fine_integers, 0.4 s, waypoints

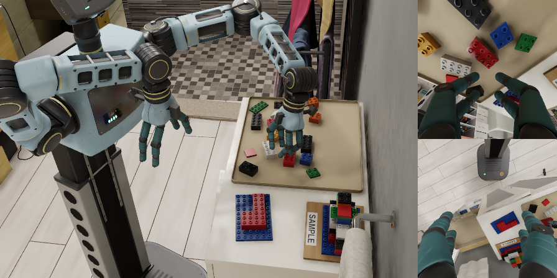R 338 -84 285, 0 0 -100, 0 100 0, 112, tips 19 -66 131, 19 66 131, -19 66 131, -19 -66 131. L 480 237 76, -12 -24 -96, 89 -46 0, 25, tips 19 21 131, 19 -21 131, -19 -21 131, -19 21 131. Base. Camera 984 -759 1062, -47 61 -64, 83 55 -8
33797,-8374,28488,-4,-31395,4,11170,1858,-6585,13116,1857,6569,13122,-1857,6569,13122,-1857,-6569,13122,47962,23669,7617,25446,15527,-3368,2528,1866,2056,13101,1857,-2092,13135,-1857,-2077,13104,-1857,2080,13135,0,0,0

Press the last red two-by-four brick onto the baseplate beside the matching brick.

33814,-8412,28473,-5,-31406,5,11170,1858,-6583,13117,1857,6567,13123,-1857,6567,13123,-1857,-6567,13123,47908,25833,5999,25205,16003,-3308,2536,1865,2080,13107,1857,-2101,13142,-1857,-2077,13155,-1857,2120,13144,2,-7,-4
